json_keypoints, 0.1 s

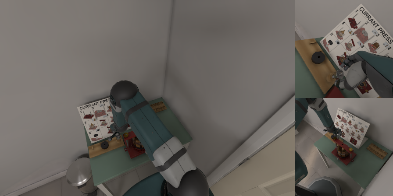R 563 149 109, -9 -3 -100, 96 26 -10, 42, tips 15 19 124, 24 75 125, 6 75 126. Base. Camera 14 143 1014, 64 -26 -72, -38 -93 0
{"arm": {"points": [574.4, 153.0, 228.1, 533.7, 141.2, 111.7, 592.8, 157.4, 105.7], "thumb": [14.8, 18.8, 124.2], "index": [23.8, 75.4, 125.3], "middle": [6.4, 75.5, 125.5]}, "base": [0.0, 0.0, 0.000]}

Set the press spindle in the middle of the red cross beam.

{"arm": {"points": [575.2, 152.9, 216.4, 533.6, 141.5, 100.2, 593.0, 157.5, 93.8], "thumb": [15.0, 18.7, 124.3], "index": [23.8, 75.6, 124.8], "middle": [6.5, 75.4, 125.6]}, "base": [-0.1, 0.0, 0.000]}
